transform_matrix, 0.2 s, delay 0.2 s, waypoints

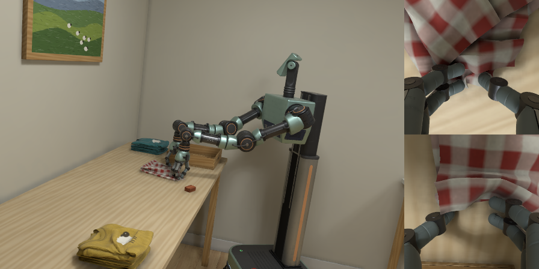R 655 -92 18, 2 0 -100, 95 -31 2, 41, tips 0 -30 145, 12 29 147, -12 28 147. L 661 99 16, 4 -2 -100, -86 -50 -2, 15, tips 0 17 144, 12 -16 145, -12 -16 145. Base. Camera 1087 2003 646, -26 -95 -19, -96 24 12
right matrix: 0.311 0.950 0.017 0.655 0.951 -0.311 -0.005 -0.092 0.001 0.018 -1.000 0.018; gripper: 0.041; thumb: 0.000 -0.030 0.145; index: 0.012 0.029 0.147; middle: -0.012 0.028 0.147
left matrix: 0.503 -0.863 0.035 0.661 -0.863 -0.504 -0.021 0.099 0.036 -0.020 -0.999 0.016; gripper: 0.015; thumb: 0.000 0.017 0.144; index: 0.012 -0.016 0.145; middle: -0.012 -0.016 0.145
base: 0.000 0.000 0.000

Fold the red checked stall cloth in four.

right matrix: 0.310 0.951 0.009 0.657 0.951 -0.310 0.001 -0.092 0.004 0.008 -1.000 0.016; gripper: 0.042; thumb: 0.000 -0.029 0.145; index: 0.012 0.029 0.146; middle: -0.012 0.029 0.147
left matrix: 0.503 -0.863 0.037 0.661 -0.863 -0.504 -0.022 0.099 0.038 -0.021 -0.999 0.012; gripper: 0.000; thumb: 0.000 0.004 0.139; index: 0.012 -0.007 0.142; middle: -0.012 -0.006 0.142
